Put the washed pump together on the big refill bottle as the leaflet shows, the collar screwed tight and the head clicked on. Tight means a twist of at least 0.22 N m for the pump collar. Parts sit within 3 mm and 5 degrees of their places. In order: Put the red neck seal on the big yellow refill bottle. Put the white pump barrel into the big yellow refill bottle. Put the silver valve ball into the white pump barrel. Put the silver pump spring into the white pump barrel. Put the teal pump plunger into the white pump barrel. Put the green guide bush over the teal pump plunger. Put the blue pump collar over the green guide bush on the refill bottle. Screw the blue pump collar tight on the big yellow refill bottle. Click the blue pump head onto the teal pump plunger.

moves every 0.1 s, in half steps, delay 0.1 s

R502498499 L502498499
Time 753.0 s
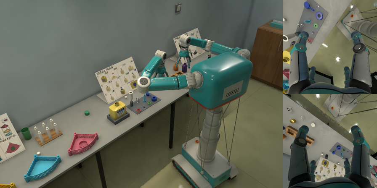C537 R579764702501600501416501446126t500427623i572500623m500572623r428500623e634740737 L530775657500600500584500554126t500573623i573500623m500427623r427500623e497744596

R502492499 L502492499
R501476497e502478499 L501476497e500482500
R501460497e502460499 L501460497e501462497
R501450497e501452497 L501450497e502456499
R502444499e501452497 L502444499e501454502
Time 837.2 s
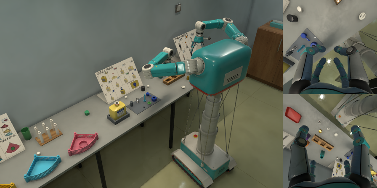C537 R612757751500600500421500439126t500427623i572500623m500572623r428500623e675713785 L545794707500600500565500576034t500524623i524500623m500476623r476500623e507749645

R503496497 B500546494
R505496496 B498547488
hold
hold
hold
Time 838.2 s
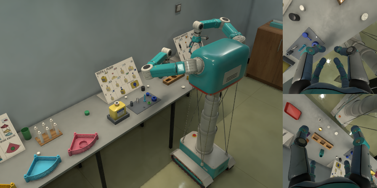C537 R612757752500600500421500439126t500427623i572500623m500572623r428500623e674713786 L545794708500600500566500575034t500524623i524500623m500476623r476500623e506749646

hold
L476512489 B500500500
L450526476m500499500r499500500
L431536471
R498494495 L423540457
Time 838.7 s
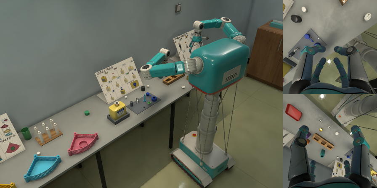C537 R612757753500600499420500440126t500427623i572500623m500572623r428500623e674713786 L537799707500600499566500575034t500524623i524500623m500476623r476500623e504749639

R500494491 L419542455
L419544464t500501500i501500500
R502500504 L417546469
L416546467
L418544462
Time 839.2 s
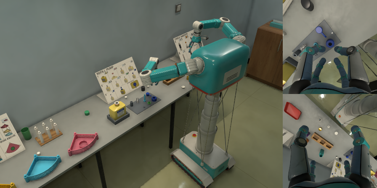C537 R611757752500600499421500439126t500427623i572500623m500572623r428500623e674713786 L512814694500600500566500575036t500525623i524500623m500476623r476500623e503749623

R505496496 L420542463i501500500m500499500r499500500
L419544465
L417544464
L419542465
L430540469t500501500
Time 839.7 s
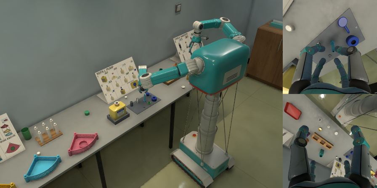C537 R612757751500600500421500439126t500427623i572500623m500572623r428500623e674713786 L491826686501600499566500575037t500525623i525500623m500475623r475500623e504751617

L456538480
L480532489501500502500
L496518495
hold
hold
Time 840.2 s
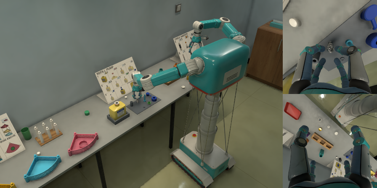C537 R612757751500600500421500439126t500427623i572500623m500572623r428500623e674713786 L483835682500600500566500575038t500526623i525500623m500475623r475500623e505754618

L500496500
hold
L500498500r501500500
L502506504t500497499i494500498m500505498r506500498
L502516505t500497500i497500500m500503500r503500500
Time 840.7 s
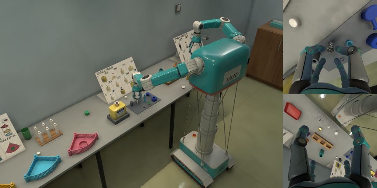C537 R612757751500600500421500439126t500427623i572500623m500572623r428500623e674713786 L483835682500600500566500575037t500526623i525500623m500475623r475500623e505754619

L502522504t500498500i497500499m500503499r504500499
L503522501t500498499i497500499m500503499r504500499
L502512499t500499500i499500500m500501500r502500500
L502502499t500498499i497500499m500503499r503500499
R502496499 Lm500502500
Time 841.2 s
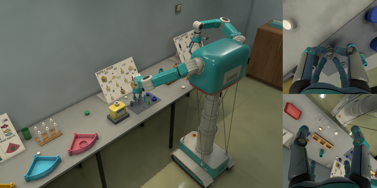C537 R612757751500600500421500439126t500427623i572500623m500572623r428500623e674713786 L483840683500600500566500575030t500522622i521500622m500479622r481500622e506757621

Lt500500501i499500500m500500501r501500500
Lt500499500i498500500m500501500r502500499
Lt500496501i496500501m500504501r504500501
Lt500490501i492500502m500509501r507500502
Lt500498500i500500501m500501500r500500501
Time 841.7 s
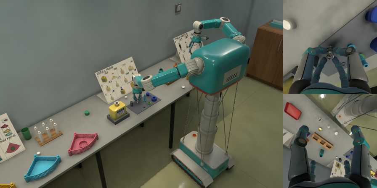C537 R612757751500600500421500439126t500427623i572500623m500572623r428500623e674713786 L483840683500600500566500575020t500517623i516500623m500483623r484500623e506757621

Lt500500499i497500498m500503498r503500498
hold
Lt500495499i493500498m500506498r507500498
hold
hold
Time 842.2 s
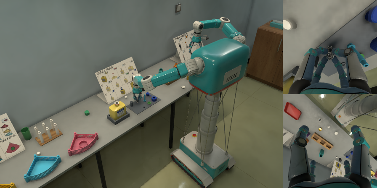C537 R612757751500600500421500439126t500427623i572500623m500572623r428500623e674713786 L483840683500600500566500575017t500516623i515500623m500485622r485500623e506757621

Lt500497499m500506499
L499492498m500506498
L501474497
L501450497
L492430486
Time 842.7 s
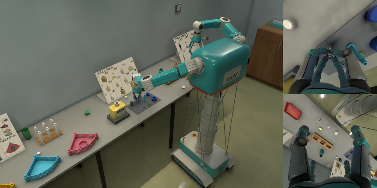C537 R612757752500600500421500439126t500427623i572500623m500572623r428500623e674713786 L483837683500600500566500575017t500515623i515500623m500485623r485500623e505754619

L478420470
L467426453
L457434442
L452444436
L450450430
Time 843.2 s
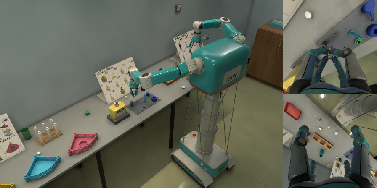C537 R612757751500600500421500439126t500427623i572500623m500572623r428500623e674713786 L474818672500600500566500575017t500515623i515500623m500485623r485500623e503742608

L446452427
L447454429
L446456427
L447456429
L447454429
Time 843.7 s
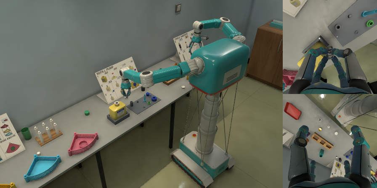C537 R612757751500600500421500439126t500427623i572500623m500572623r428500623e674713786 L457806651500600500566500575017t500515623i515500623m500485623r485500623e504732599

L447456429
L451466432
L457478440
L472500460
L485516480
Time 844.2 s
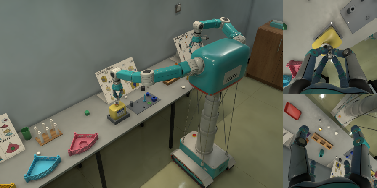C537 R612757751500600500421500439126t500427623i572500623m500572623r428500623e674713786 L444800635500600500566500575017t500515623i515500623m500485623r485500623e505730597

L494514492
L498502496501500502500
L502496499
hold
hold
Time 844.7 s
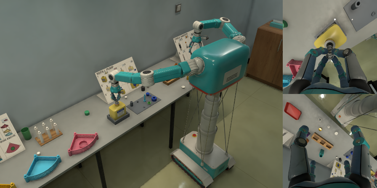C537 R612757751500600500421500439126t500427623i572500623m500572623r428500623e674713786 L444802634500600500566500575017t500515623i515500623m500485623r485500623e505731597

L500500504
L500502509
L501506506
L501508502
L499514498
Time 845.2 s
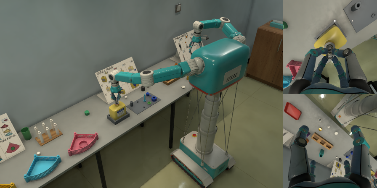C537 R612757752500600500421500439126t500427623i572500623m500572623r428500623e674713786 L443804635500600500566500575017t500515623i515500623m500485623r485500623e504732599

L499520498
L502526499
L502526499t500498499i494499497r506499497
L500516500
hold
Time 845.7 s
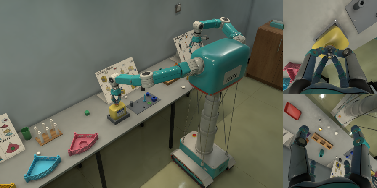C537 R612757751500600500421500439126t500427623i572500623m500572623r428500623e674713786 L443811635500600500566500575017t500516623i515500623m500485623r485500623e504736600

hold
hold
Lt500499500i497499499m500503499r503499499
Lt500499500i499500500m500501500r501500500
Lt500502500i501500500m500498500r499500500
